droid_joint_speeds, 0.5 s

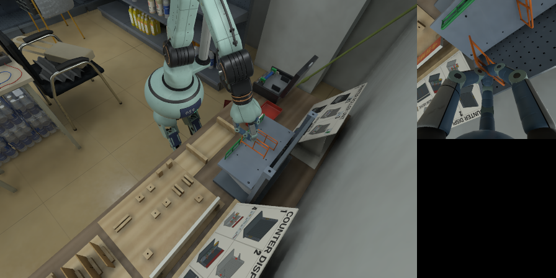R joints 15 6 105 20 42 -62, 504 -87 329, 39 9 -92, 75 54 38, 0, tips 0 -2 145, 6 4 146, -5 6 146. Torso joints 276. Base. Camera 703 -486 898, -41 41 -82, 65 76 5

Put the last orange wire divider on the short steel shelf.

[-0.03, 0.18, 0.17, 0.15, -0.33, -0.18, 0.76, 0.000, -0.003, 0.002, 0.002, 0.001, 0.004, -0.003, 0.001, 0.003, 0.000, 0.000, 0.000, 0.000]
